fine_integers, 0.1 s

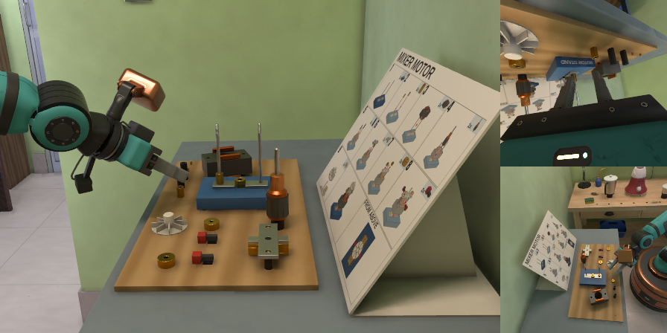R 599 301 73, 67 45 -59, -56 83 0, 34. Camera 691 -532 379, 5 94 -34, 100 -6 -3
59865,30101,7314,-6463,21294,3252,3358

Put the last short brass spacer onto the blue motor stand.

57224,30709,6110,-7382,20972,3748,3358
